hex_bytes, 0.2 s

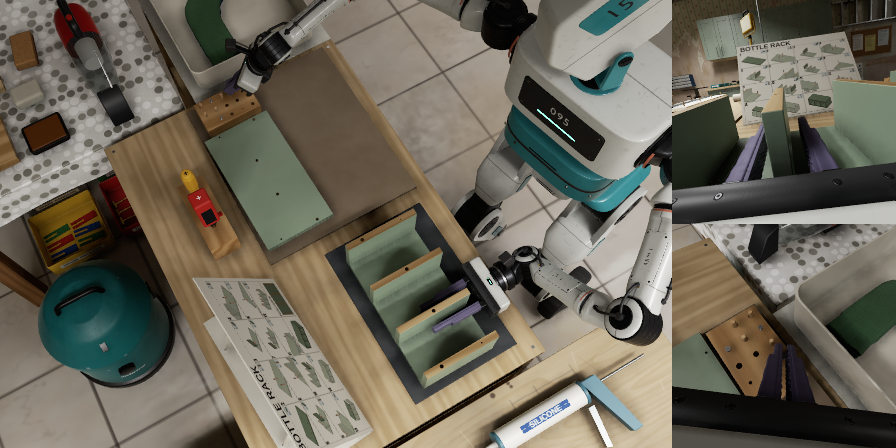R -347 1563 1051, -56 82 15, 27 0 96, 6. L 136 1566 435, -87 0 -49, -49 0 87, 44. Base. Camera 1628, -4 92 39, 100 5 0

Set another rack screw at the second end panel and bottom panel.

800800800800800800FF17FC8027FF8007F880AF83800800800
